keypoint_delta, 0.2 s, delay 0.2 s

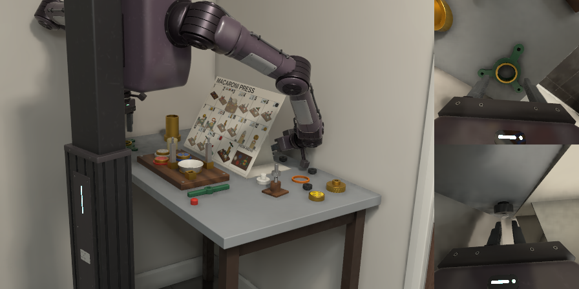R 224 589 1932, -49 44 75, -84 1 -54, 22. L -352 569 2051, 0 100 0, -43 0 -90, 76. Base. Camera 630, 0 29 96, 100 -2 0

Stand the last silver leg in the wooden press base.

R498501503500501499500501499 L500500500 B500500500
